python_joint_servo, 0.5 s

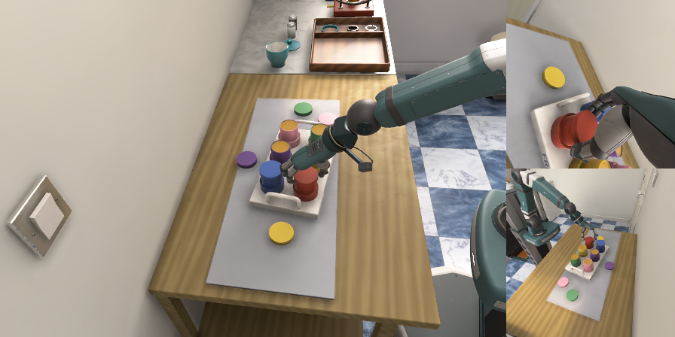R joints -7 7 116 17 -25, 574 64 100, 13 -24 -96, 89 46 0, 63, tips 15 8 124, 23 86 125, 4 87 125. Torso joints 489. Base. Camera 400 683 806, 32 -62 -72, -92 -37 -10
arm.servo_j([-0.125, 0.120, 2.023, 0.302, -0.444])
arm.gripper.move(0.063)
arm.move_thumb(0.015, 0.008, 0.124)
arm.move_index(0.023, 0.086, 0.125)
arm.move_middle(0.004, 0.087, 0.125)
torso.move(0.489)
base.move(0.000, 0.000, 0.000)

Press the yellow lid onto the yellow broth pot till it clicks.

arm.servo_j([-0.128, 0.108, 2.005, 0.333, -0.445])
arm.gripper.move(0.079)
arm.move_thumb(0.015, 0.000, 0.124)
arm.move_index(0.021, 0.093, 0.126)
arm.move_middle(0.004, 0.093, 0.125)
